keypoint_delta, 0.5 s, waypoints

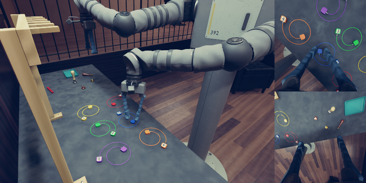R -283 244 930, 0 100 0, -51 0 86, 124. L -22 444 535, -5 98 -20, -97 0 25, 25. Camera 484, 0 50 86, 100 0 0

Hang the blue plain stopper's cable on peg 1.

R500500500 L499528501500501502499501499
